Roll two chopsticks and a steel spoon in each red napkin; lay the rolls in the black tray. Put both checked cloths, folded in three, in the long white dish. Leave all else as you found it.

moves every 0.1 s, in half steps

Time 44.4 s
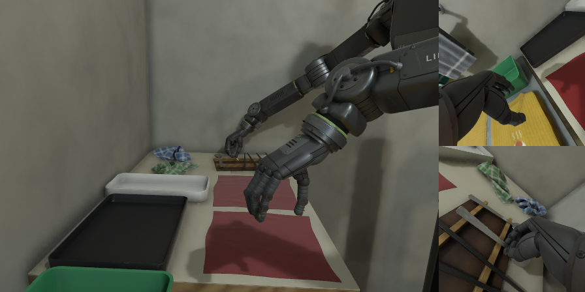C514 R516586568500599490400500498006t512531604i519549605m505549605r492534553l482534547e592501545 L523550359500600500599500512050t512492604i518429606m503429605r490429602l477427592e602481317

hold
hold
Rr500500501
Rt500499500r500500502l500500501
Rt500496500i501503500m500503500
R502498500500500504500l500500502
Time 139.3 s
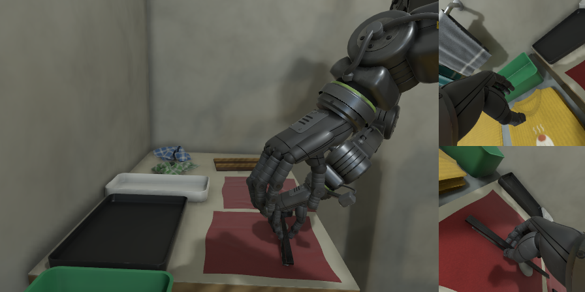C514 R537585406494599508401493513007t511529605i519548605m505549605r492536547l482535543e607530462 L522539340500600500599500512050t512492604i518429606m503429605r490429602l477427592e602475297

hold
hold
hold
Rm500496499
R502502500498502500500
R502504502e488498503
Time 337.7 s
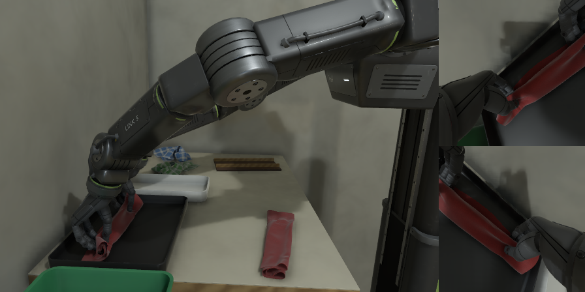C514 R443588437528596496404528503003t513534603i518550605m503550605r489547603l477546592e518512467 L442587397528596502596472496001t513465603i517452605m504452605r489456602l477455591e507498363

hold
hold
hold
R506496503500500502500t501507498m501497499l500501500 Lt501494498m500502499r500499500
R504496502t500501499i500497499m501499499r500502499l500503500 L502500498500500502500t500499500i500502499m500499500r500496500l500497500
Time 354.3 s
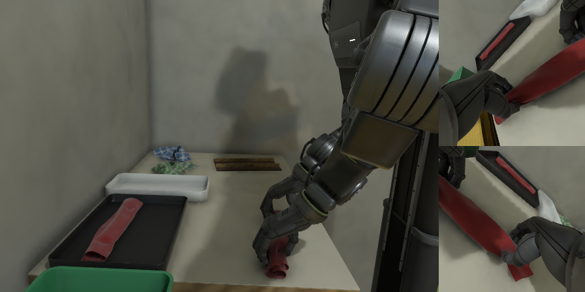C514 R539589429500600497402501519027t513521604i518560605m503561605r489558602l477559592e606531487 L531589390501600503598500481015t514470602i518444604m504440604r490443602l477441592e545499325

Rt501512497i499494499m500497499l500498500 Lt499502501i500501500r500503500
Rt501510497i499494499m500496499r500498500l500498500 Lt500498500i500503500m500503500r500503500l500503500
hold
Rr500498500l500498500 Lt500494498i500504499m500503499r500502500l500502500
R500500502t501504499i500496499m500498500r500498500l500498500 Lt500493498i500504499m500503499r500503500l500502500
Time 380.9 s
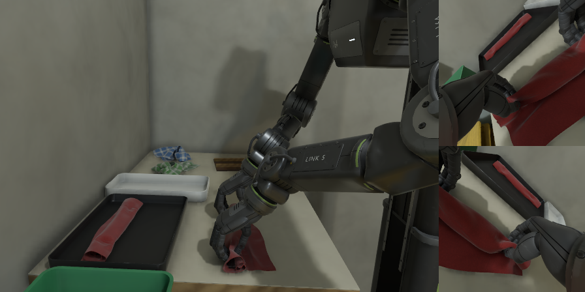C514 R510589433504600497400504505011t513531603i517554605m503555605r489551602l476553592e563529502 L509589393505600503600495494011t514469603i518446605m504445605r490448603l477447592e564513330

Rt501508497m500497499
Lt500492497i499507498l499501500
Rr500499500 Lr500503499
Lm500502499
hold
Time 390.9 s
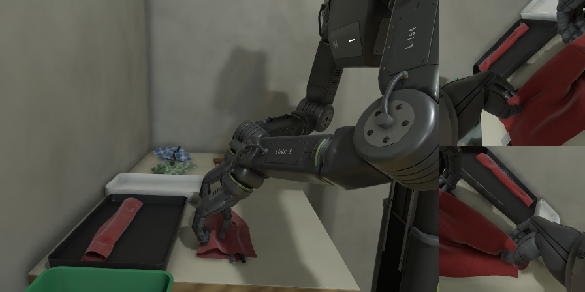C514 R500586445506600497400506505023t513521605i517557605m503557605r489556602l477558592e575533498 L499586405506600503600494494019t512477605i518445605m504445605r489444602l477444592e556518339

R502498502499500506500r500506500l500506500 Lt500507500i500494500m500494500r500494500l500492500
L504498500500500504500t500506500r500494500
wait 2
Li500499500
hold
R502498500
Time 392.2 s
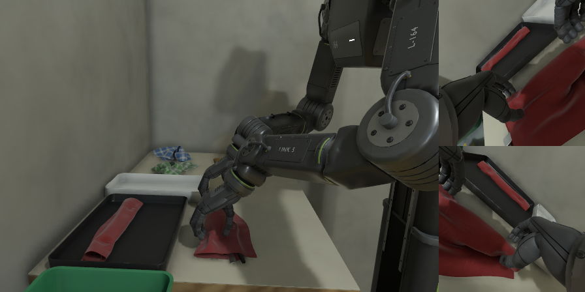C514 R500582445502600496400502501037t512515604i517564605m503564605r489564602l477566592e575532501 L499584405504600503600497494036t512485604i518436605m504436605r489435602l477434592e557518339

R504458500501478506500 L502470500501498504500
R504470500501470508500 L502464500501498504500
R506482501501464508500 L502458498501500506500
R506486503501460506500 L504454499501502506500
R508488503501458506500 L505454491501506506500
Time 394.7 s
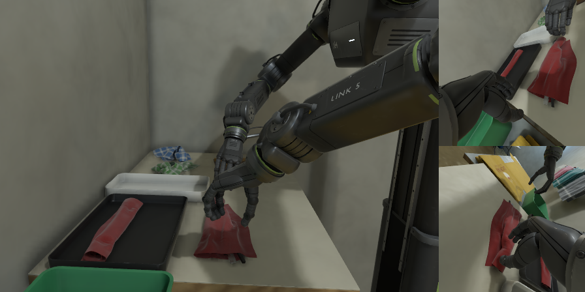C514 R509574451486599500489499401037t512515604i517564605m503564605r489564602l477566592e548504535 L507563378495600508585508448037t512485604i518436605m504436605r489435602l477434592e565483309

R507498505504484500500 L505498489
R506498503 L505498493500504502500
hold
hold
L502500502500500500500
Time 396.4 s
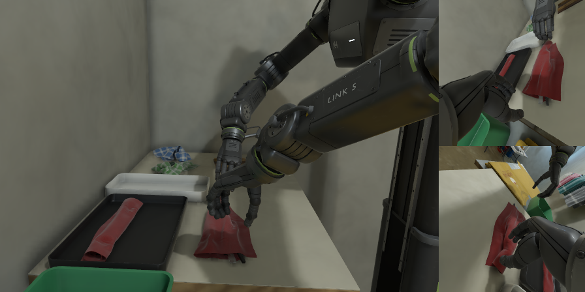C514 R509574451487599500498500400037t512515604i517564605m503564605r489564602l477566592e545502534 L509563380496600507577507437037t512485604i518436605m504436605r489435602l477434592e564482309

R500508500498494498500 L511508524498522500500
R500508500498494498500 L513510524498522500500
R500508500500494498500 L511512524498522500500
R498508500500494498500 L511514522498522498500
R498508500500494498500 L511514522498522498500
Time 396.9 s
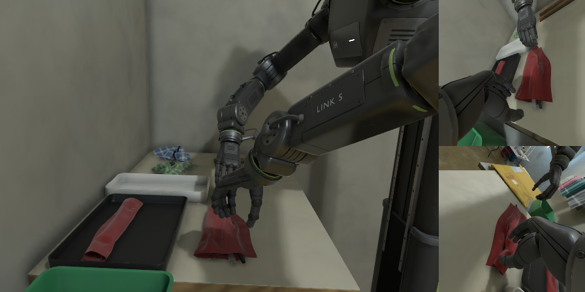C514 R508576451489599499503500400037t512515604i517564605m503564605r489564602l477566592e543502533 L512566385498600506566506425037t512485604i518436605m504436605r489435602l477434592e560484310

R498508500498494498500 L511516524498522500500
R500508500498492498500 L511516522498520500500
R500510502 L513518522498520500500e470506512
R502510500500494500500 L513518522498522500500e468506514
R502510500500494498500 L511520522498522500500
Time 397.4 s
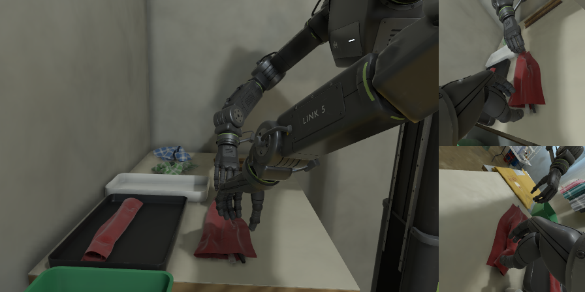C514 R508579450490600498507499400037t512515604i517564605m503564605r489564602l477566592e542502531 L514570390499600505553505415037t512485604i518436605m504436605r489435602l477434592e555485313

R502510500500492498500 L511520522498522500500
R500510500 L511520522498520500500
R502512500500494498500 L513520522498520500500
R502512500500494498500 L513522522498522500500
R502514502500492498500 L511526522498522502500
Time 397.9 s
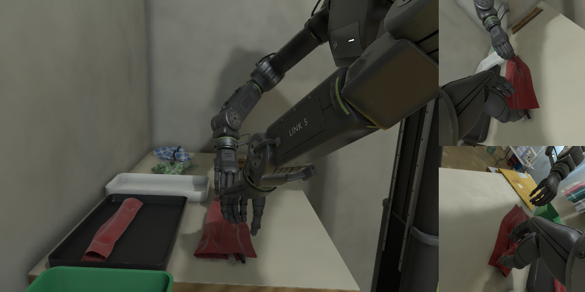C514 R508581450492600498512499401037t512515604i517564605m503564605r489564602l477566592e541503529 L516574394500600504539503408037t512485604i518436605m504436605r489435602l477434592e549488316

R502514502 L511530522498522502500
R502514500498494500500 L511532522496522501500
R502514500498494500500 L512534520496520500500
R502514500500494500500 L512532518496518500500
R502512502500494500500 L510530515498516500500
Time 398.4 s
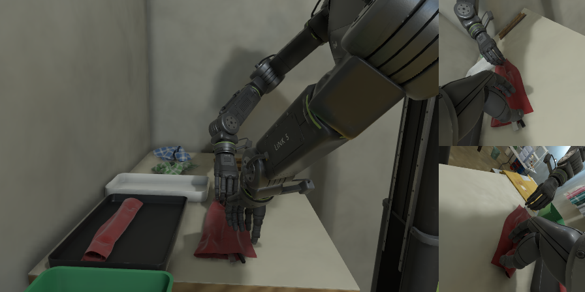C514 R508584450493600497517498401037t512515604i517564605m503564605r489564602l477566592e541505527 L518582398500600501524501403037t512485604i518436605m504436605r489435602l477434592e542490321

R502510500 L508526513498514502500
R502508500500496500500 L507522509498512502500
R502506500 L507516509
Re493498495 L503510506500506500500
L503504504
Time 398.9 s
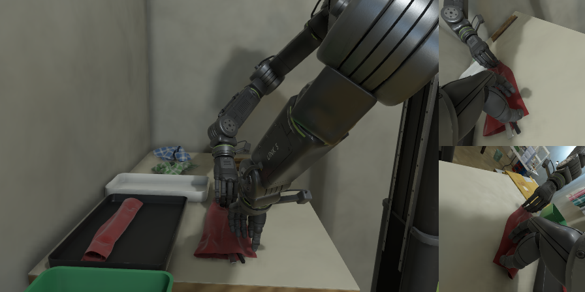C514 R508586450493600497519498402037t512515604i517564605m503564605r489564602l477566592e541506526 L519586400500600501516501401037t512485604i518436605m504436605r489435602l477434592e538492325

hold
hold
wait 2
R502500500
hold
R502502500 L502502502
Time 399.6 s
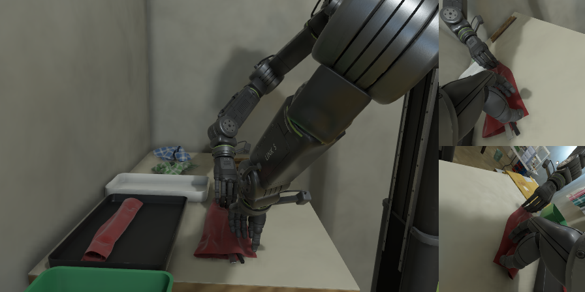C514 R508586450493600497519498402037t512515604i517564605m503564605r489564602l477566592e540505526 L519586400500600501516501401037t512485604i518436605m504436605r489435602l477434592e537492325

R502504500 L502506502
R504508500 L504508502
R504510500 L504510502
R504510502 L504510502
R504510502500500498500 L502510502
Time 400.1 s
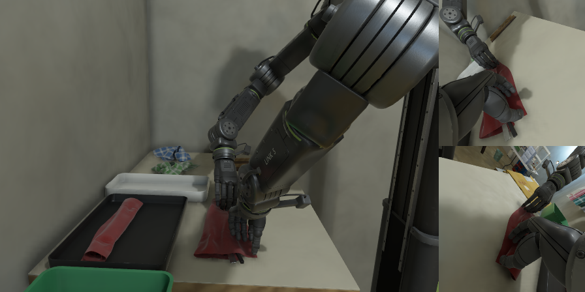C514 R508588450493600497519498402037t512515604i517564605m503564605r489564602l477566592e540506526 L519588400500600501516501401037t512485604i518436605m504436605r489435602l477434592e537493326

R504508502 L502508502
hold
hold
R502500498
hold
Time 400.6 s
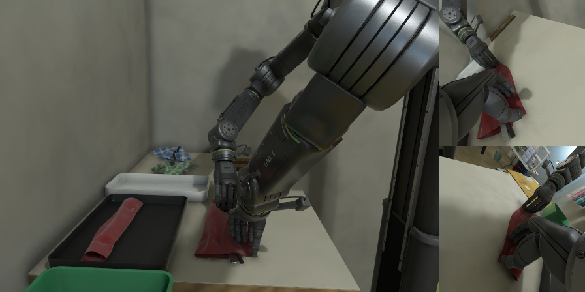C514 R508589451494600497519498402037t512515604i517564605m503564605r489564602l477566592e541507525 L519589401500600501516501401037t512485604i518436605m504436605r489435602l477434592e537494327

hold
hold
R502500500 L502502500
R502502500
R502504500 L502504502
R502506500 L502504502
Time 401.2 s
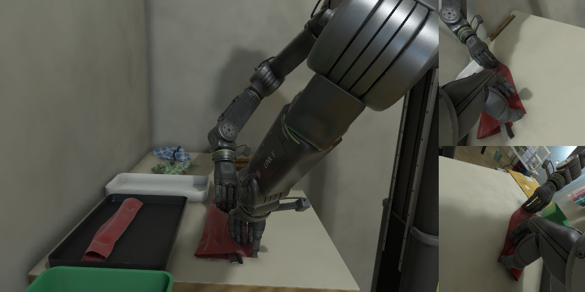C514 R508590450494600497519498402037t512514604i517564605m503564605r489564602l477566592e540507525 L519590401500600501516501401037t512485604i518436605m504436605r489435602l477434592e537494327

L502506500
L502506500
R500504502t501501500 Lt501500500
hold
L502504500m499500500
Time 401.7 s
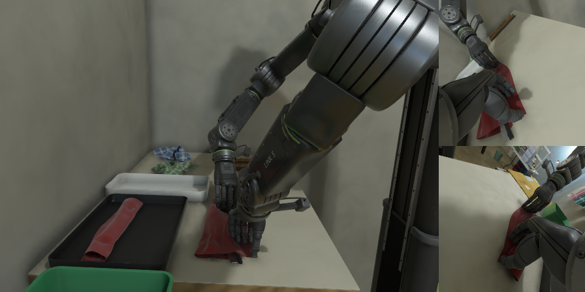C514 R508590450494600497519499402037t512514604i517564605m503564605r489564602l477566592e540507524 L519590401500600501516501401037t512486604i518436605m504436605r489435602l477434592e536494328

hold
Rt501501501
hold
Ri501500501
Rt500501500m500499500r500499500
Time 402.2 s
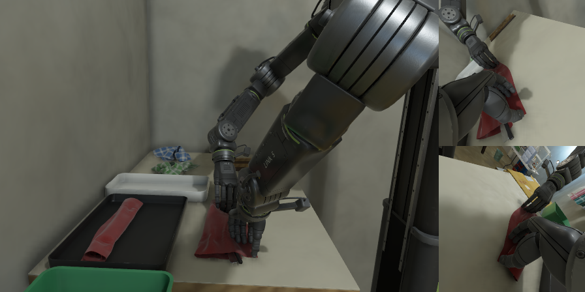C514 R508590450494600497519499402037t513515605i518564605m503564605r489564602l477566592e540507524 L519590401500600501516501401037t512486604i518436605m503436605r489435602l477434592e536494328

R504504500t500505500i500498500m500498500r500495500l500495500 Lt501496500i500502500m501501500r500505500l500505500
R504504500500500500500t500512498i500494499m500496499r500494500l500493500 L502504502t501488498i500506499m501503499r500506500l500506500
R504504499t501520496i499490498m500494499 Lt502480496i500510499m500505499
R502504496t502522494i499489498m500493499r500496500l500496500 L501504504t502480495i500510498m500506499r500503500l500503500
Rt502516495i500489498m500494499r500496500l500497500 Lt501486496i500510498m500506499r500503500l500503500
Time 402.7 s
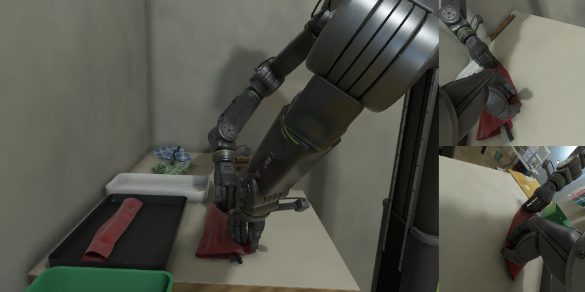C514 R508590450494600497519499402014t514531602i517558605m503558604r489558602l477559592e540507524 L519590401500600501516501401015t514469601i518442605m503440604r489441602l477440592e536494328

R502502498i500491498m500495499r500495500l500496500 L502504502t501491497i499510498m500506499r500505500l500505500
Rt500504499i500492498m500496499r500495500l500495500 L501502504t500495499r500505500l500505500
R502502498t499499501i500496499r500496500 L501502504i500507499m500504500r500504500l500504500
R502504498t500502500i500494499m500497500r500497500l500496500 L502504502t500497500i500506499m500503500r500504500l500504500
R502504498t500502500i500495499r500497500 L502504502t500497500i500506499m500504500r500504500l500504500
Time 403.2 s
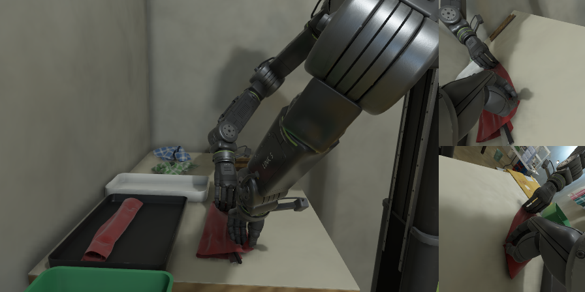C514 R508590449494600497519498402000t514539600i517551603m503552603r489552603l477553592e540507524 L519590402500600501516501401000t514460599i517450603m503447603r489447602l477446592e536495328

R502504498t500505499i500494499m500497500l500498500 L504504502t500496499i500506499
R502504498t500506498i500494499m500497500r500497500l500498500 L504504502t500496499i500507499m500503500r500503500l500503500
R502504498t500507497i500493498m500497499l500498500 Lt500495498i500507498m500503500r500503500l500503500
R502504496i500493498m500497499r500497500l500498500 L502506502t501495498m500503500r500503500
Rt501508497i500493498l500498500 L502504502t501494498i500507498m500503500r500503500l500503500
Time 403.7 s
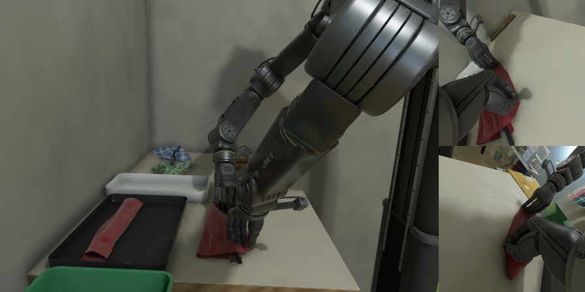C514 R508590448494600497519498402000t514539600i518549604m503549603r489549603l477550592e540507523 L519590403500600501516501401000t513459600i518453603m503452604r489452602l477451592e536495329

R502504496 L502504502
Rt501509497i499492498m501498500 L504504502t501493497i499507498m500503499r500502500
R502504496m501497500r500499499l500499500 L504504502t501492497r500502500l500502500
Rr500498499l500499500 L502504502
Rt501510495i500491497m500497499l500498500 L502504502
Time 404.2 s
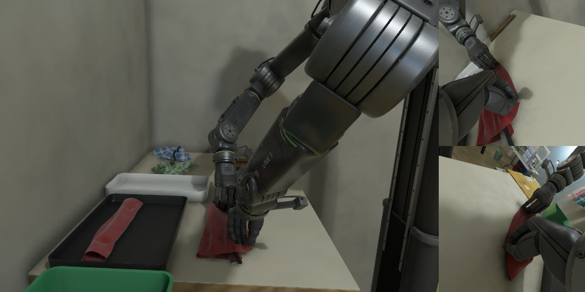C514 R508590448494600497519498402000t514539601i517549604m504547604r489546602l476548592e540508523 L519590403500600501516501401000t513460601i517454604m503453604r489455602l477454592e536496329

Rt501511495i500491497m500497499r500498500 Lt502491496i500507498m501503499r500501500
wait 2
Ri499491497 Li499507497l500501500
Rl500499500 Lm500504499r500501500
R504502500 L502502500t502490496
R502498500500502500500 L500498500
R502492498502504500500m500497499 L500490500498500502500i500508497
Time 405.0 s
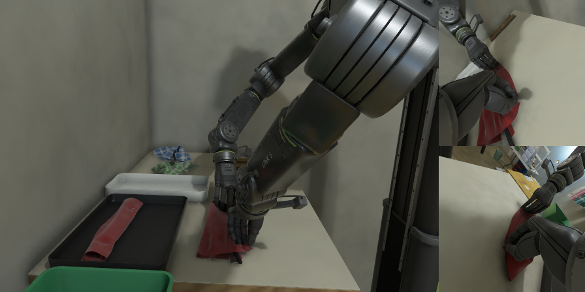C514 R508590448494600497519499402000t514539601i517549605m504546604r489545602l476546592e540507523 L518590404500600501516501401000t513460601i517454604m504453604r489457602l477455592e536496329

R502484498502506500500r500499500 L500482500
R502476498502508500500i500490496 L500472500m500504498r500501500l499501500
R504470500502510498500t501512495 L496464501t502490495i499510496
R504466500500510498500 L494460503
R502464502500510498500 L492460503
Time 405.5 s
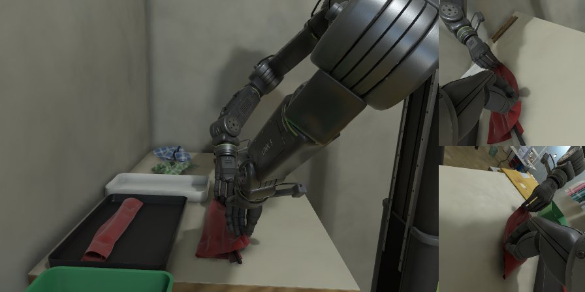C514 R509585447495600499513500401000t514539602i518549605m504546604r489544602l476546592e540505526 L517584403499600500516500401000t513459601i517453605m503453605r489458602l477456592e537493326

R500464502500512498500l500499500 L490460503
R500464502500512498500i499489496 L487460504
R502464500500512498500r500499500 L487462504498500500500
R500464502500512498500 L485462504
R498464502500512498500 L483464504
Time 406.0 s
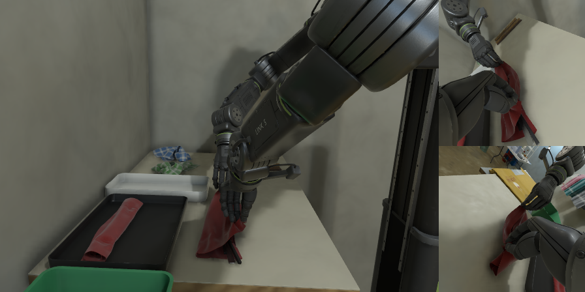C514 R508577448496600500504500400000t514539602i518549605m504546604r489543602l476545592e540502529 L514575404499600499516499401000t513458601i517453605m503454604r489458602l477456592e536489325

R496464501500514498500 L479464504
R496466503500514498500 L477466503
R496466503500514496500 L475468503500498500500
R493468505500512496500 L473470505
R489468507500512498500 L473470505
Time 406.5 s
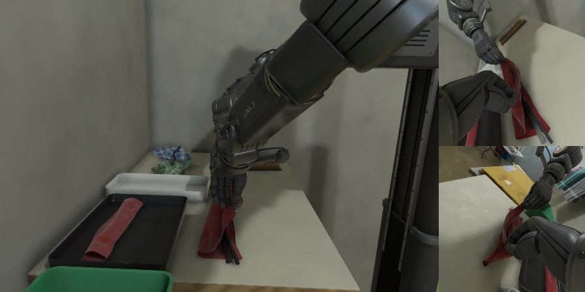C514 R507570449499600500494500400000t514539602i518549605m504546604r489543602l476545592e540500532 L508569405500600499516499401000t513458601i517453605m503454604r489458602l477456592e534484324

R489470507500512498500 L473474505
R491472505500512498500 L475478505
R494478503 L481482504500498500500
R496484503500506500500e496490503 L486486502
R498490502500504500500m500496498e496490503 L492492503
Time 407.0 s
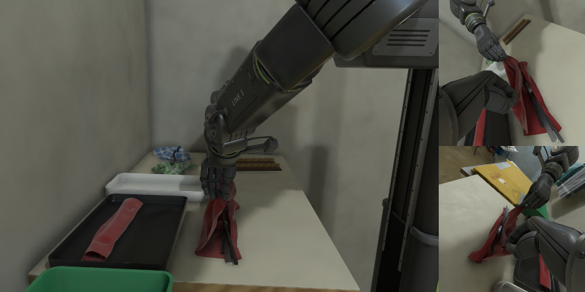C514 R505565449500600501487500401000t514539602i518549605m504546604r489543602l476545592e540497534 L504565405500600499517499402000t513458601i517453605m503454604r489458602l477456592e531482325

L496496501
hold
hold
hold
Rm500497499
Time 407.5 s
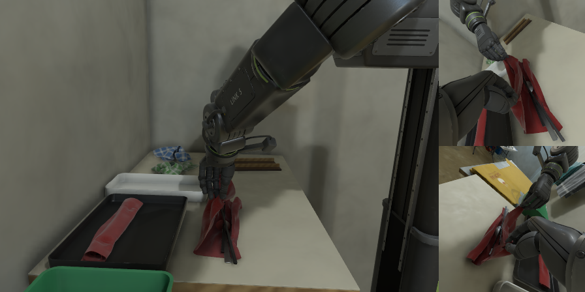C514 R504564449500600501486500401000t514539602i518549605m503546604r489543602l476545592e540497534 L503564405500600499517499402000t513458601i517453605m503454604r489458602l477456592e531482325

hold
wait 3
Rt501512494
hold
R502498500
R502496502 L502496500
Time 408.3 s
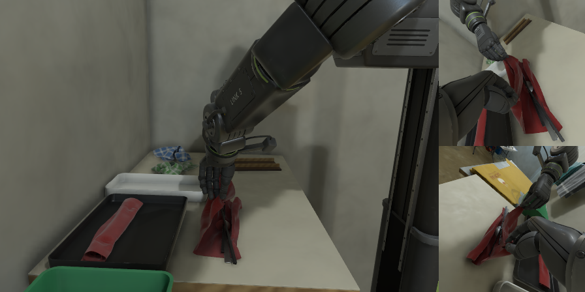C514 R504564449500600501486500401000t514539602i518549605m503546604r489543602l476545592e540497534 L503564405500600499517499402000t513458601i517453605m503454604r489458602l477456592e531482325

R502492502500502500500 L502492500
R502488500 L502486500
R502484500 L502482500
R502480500 L502480500
R502476500500502500500 L502476500
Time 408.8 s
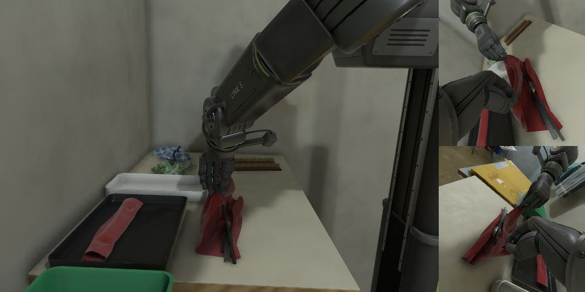C514 R504562450500600501486501401000t514539602i518549605m503546604r489543602l476545592e540496535 L503561405500600499517499402000t513458601i517453605m503454604r489458602l477456592e531480324

R502472500 L504472500
R504468500498504500500 L502470500
R504466502 L504468500
R504466502 L502466500500498500500
R502466500500502500500 L502466500
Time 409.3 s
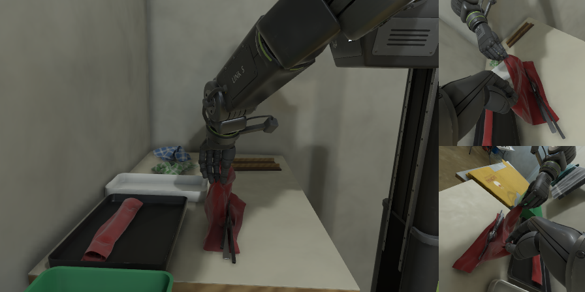C514 R505555450500600500484500401000t514539602i518549605m503546604r489543602l476545592e540493537 L503555405500600499518499402000t513458601i517453605m503454604r489458602l477456592e532478322

R502466500 L502466500e499480494
R502466500500504500500 L502466500
R502466500 L502466500
R502466500 L502466500
R502466502500502500500 L502466500
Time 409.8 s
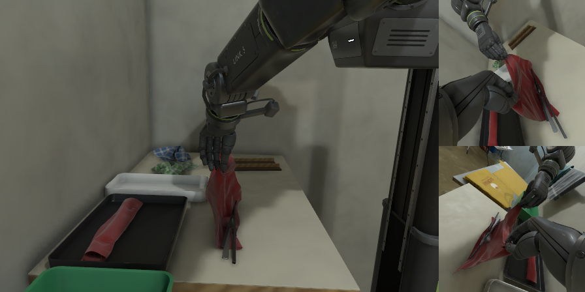C514 R504548450500600500482500402000t514539602i518549605m503546604r489543602l476545592e540491538 L503548405500600499518499402000t513458601i517453605m503454604r489458602l477456592e533474321

R502466502500502500500 L502466500
R502466500500504500500 L502466500502500500500
R502466500 L502466500
R502466500 L502466500
R502466500500502500500 L502466500500498500500
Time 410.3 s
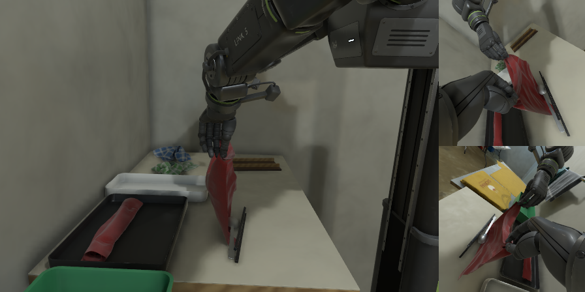C514 R504541450500600500480500402000t514539602i518549605m503545604r489543602l476545592e539488540 L503541405499600500518500402000t513458601i517453605m503454604r489458602l477456592e534471319

R504466502500504500500 L504466500
R502466502 L502466500
R502466500 L502466502
R502468500500502500500 L502466500
R504468500 L502468500
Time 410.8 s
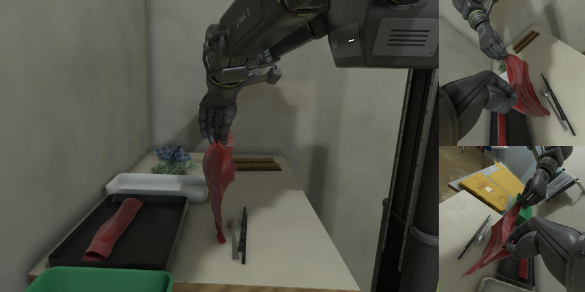C514 R504534450500600500478500402000t514539602i518549605m503545604r489543602l476545592e539486541 L503534405500600500519500402000t513458601i517453605m503454604r489458602l477456592e535468318

R504466500500504500500 L502466500
R502466500 L502468500
R502470502 L502470500500498498500
R502474502500502500500 L502474500
R502478500 L502478500
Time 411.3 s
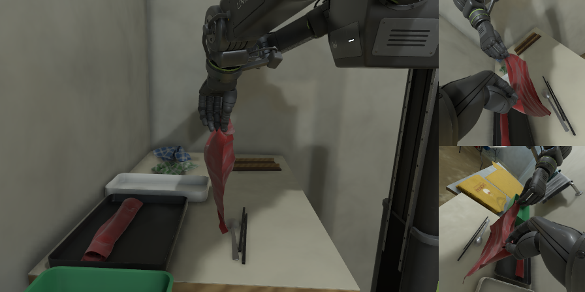C514 R504527450500600500476500403000t514539602i518549605m503545604r489543602l476545592e538483541 L503527405500600500520500402000t513458601i517453605m503454604r489458602l477456592e536466317

R502480500 L502480500
R502484500 L502484500
L504488500
R504494500
hold
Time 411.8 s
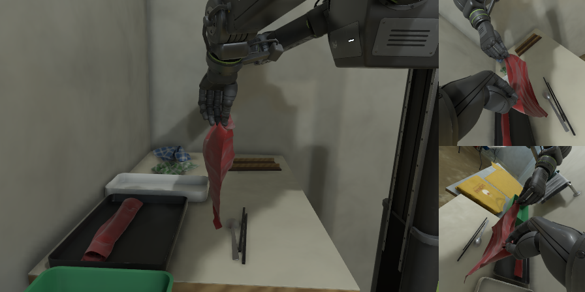C514 R504525450500600500475500403000t514539602i518549605m503545604r489543602l476545592e538482541 L503525405501600500520500402000t513458601i517453605m503454604r489458602l477456592e536465316

hold
hold
hold
hold
hold
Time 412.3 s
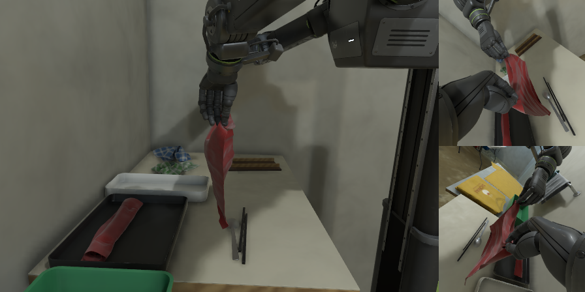C514 R505525450500600500476500403000t514539602i518549605m503545604r489543602l476545592e538482541 L503525405501600500520500402000t513458601i517453605m503454604r489458602l477456592e536465316

hold
hold
hold
hold
hold
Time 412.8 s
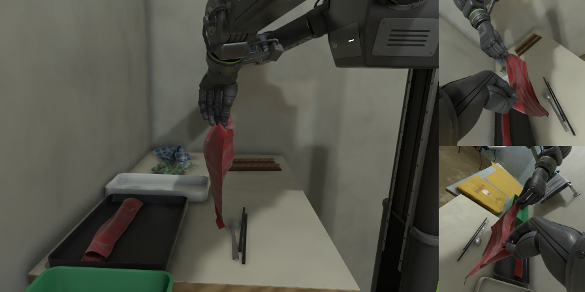C514 R505525450500600500476500403000t514539602i518549605m503545604r489543602l476545592e538482541 L503525405501600500520500402000t513458601i517453605m503454604r489458602l477456592e536465316

hold
hold
hold
hold
hold
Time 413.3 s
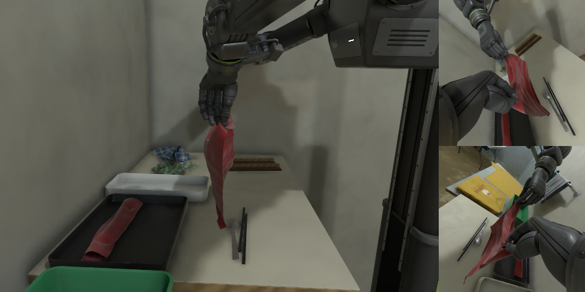C514 R505525450500600500476500403000t514539602i518549605m503545604r489543602l476545592e538482541 L503525405501600500520500402000t513458601i517453605m503454604r489458602l477456592e536465316

hold
hold
hold
hold
B496497500
B486489500
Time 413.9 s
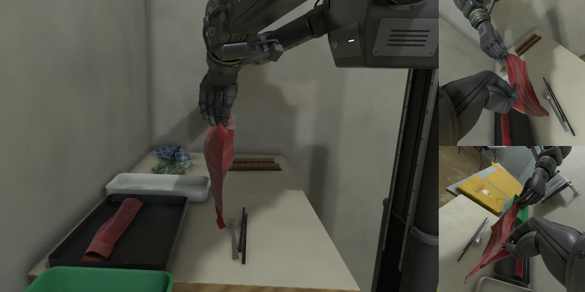C514 R505525451500600500476500403000t514539602i518549605m503545604r489543602l476545592e539482542 L503525405501600500520500402000t513458601i517453605m503454604r489458602l477456592e537465317

L506498503500500502500 B474480500
R513496510498502502500 L513494510 B464472500
B458467500
B456464500
B458466500
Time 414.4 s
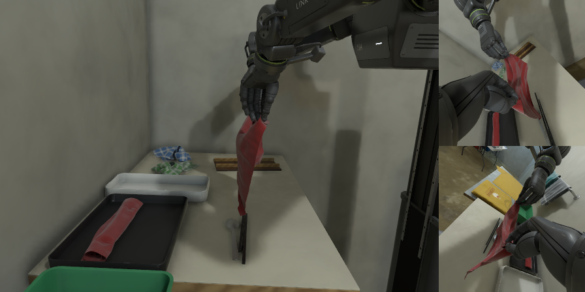C514 R526525465499600499475499403000t514539602i518549605m503545604r489543602l476545592e559482557 L524524420500600500520500402000t513458601i517453605m503454604r489458602l476456592e557465331

B463471500
B472478500
B484487500
hold
hold
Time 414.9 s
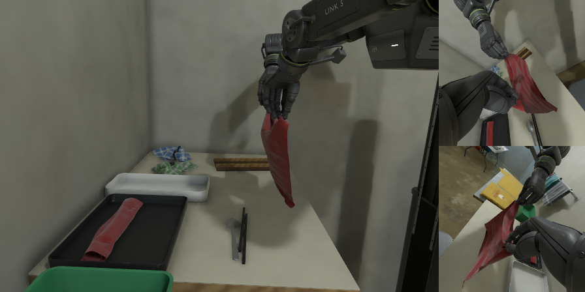C514 R539525475500600499475499403000t514539602i518549605m503545604r489543602l476545592e572482565 L537525429500600500520500402000t513458601i517453605m503454604r489458602l476456592e570465340

hold
hold
hold
hold
hold
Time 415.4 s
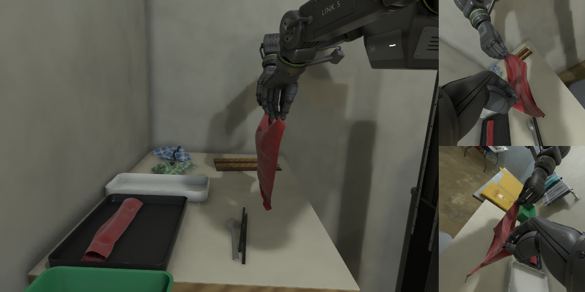C514 R538525474500600499475499403000t514539602i518549605m503545604r489543602l476545592e572482566 L537525429500600500520500402000t513458601i517453605m503454604r489458602l476456592e570465340

hold
hold
hold
hold
hold
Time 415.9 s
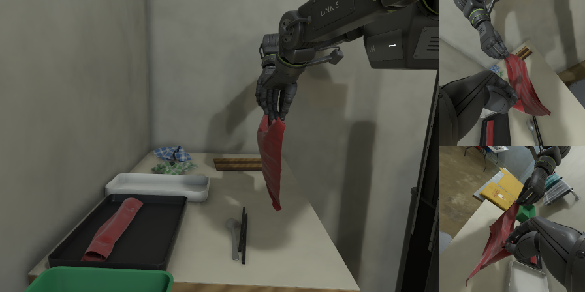C514 R538525474500600500475500403000t514539602i518549605m503545604r489543602l476545592e572482565 L536525429500600500520500402000t513458601i517453605m503454604r489458602l476456592e570465340

hold
hold
hold
hold
hold
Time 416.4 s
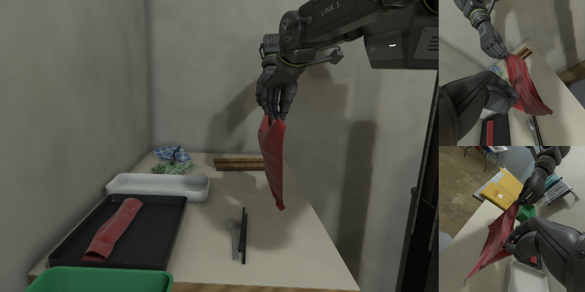C514 R538525474500600499475500403000t514539602i518549605m503545604r489543602l476545592e572482565 L536525429500600500520500402000t513458601i517453605m503454604r489458602l476456592e570465340

hold
hold
hold
hold
hold
